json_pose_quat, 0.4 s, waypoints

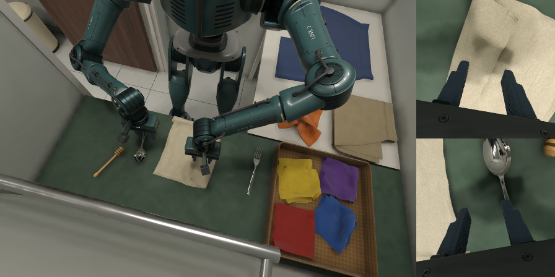R 410 -151 854, 11 0 -99, 3 -100 0, 41. L 460 68 848, 11 0 -99, 0 -100 0, 43. Base. Camera 637 89 1530, -36 -2 -93, -17 99 5
{"right": {"position": [0.410, -0.151, 0.854], "rotation": [0.001, -0.998, -0.015, -0.053], "gripper": 0.041}, "left": {"position": [0.460, 0.068, 0.848], "rotation": [0.001, -0.999, 0.000, -0.053], "gripper": 0.043}, "base": [0.000, 0.000, 0.000]}

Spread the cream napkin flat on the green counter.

{"right": {"position": [0.466, -0.129, 0.850], "rotation": [0.000, -0.999, -0.007, -0.052], "gripper": 0.042}, "left": {"position": [0.496, 0.059, 0.822], "rotation": [0.001, -0.999, -0.003, -0.051], "gripper": 0.046}}
